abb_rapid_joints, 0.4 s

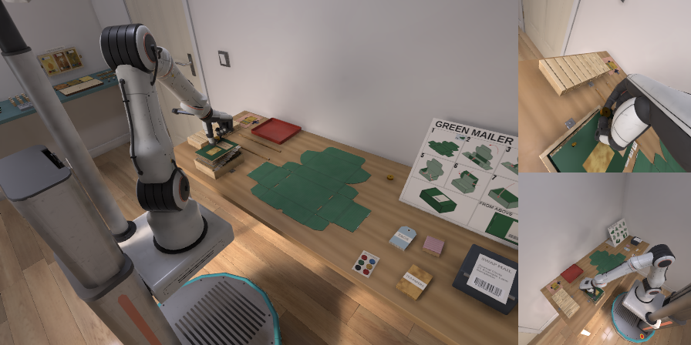R joints -38 8 128 -55 15 60, 497 313 87, 1 0 -100, 94 35 1, 7, tips 25 47 154, 25 88 156, 9 62 101, -14 57 90, -30 56 81. Torso joints 477. Base. Camera -175 -634 749, 55 58 -60, 67 -74 -10
MoveAbsJ [-37.6,7.5,127.9,-54.8,15.3,60.0], vmax, fine, tool0;
g_MoveTo 7.2;
Set_thumb [24.7,46.7,153.7];
Set_index [24.9,88.2,155.6];
Set_middle [9.1,62.0,101.5];
Set_ring [-14.2,57.5,90.0];
Set_little [-30.1,56.1,81.3];
Set_torso [476.6];
Set_base [0.0,0.0,0.0];

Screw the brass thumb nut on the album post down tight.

MoveAbsJ [-45.1,10.8,123.6,-67.0,38.7,85.9], vmax, fine, tool0;
g_MoveTo 0.0;
Set_thumb [24.7,51.6,151.7];
Set_index [25.9,82.2,153.7];
Set_middle [9.2,62.0,94.8];
Set_ring [-14.1,58.4,83.8];
Set_little [-29.7,57.8,76.2];
Set_base [-0.1,0.0,0.0];
